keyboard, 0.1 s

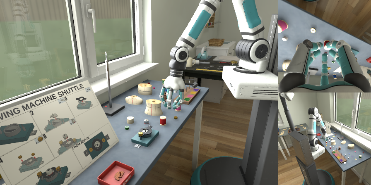R 144 407 895, -14 99 -5, -85 -14 -50, 27, tips 0 -21 147, 21 -7 147, 13 17 147, -13 18 147, -20 -7 147. Base. Camera 506, -1 35 94, 100 3 0

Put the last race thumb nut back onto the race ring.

> d8 f4 w9 i1 q9 l2 x1
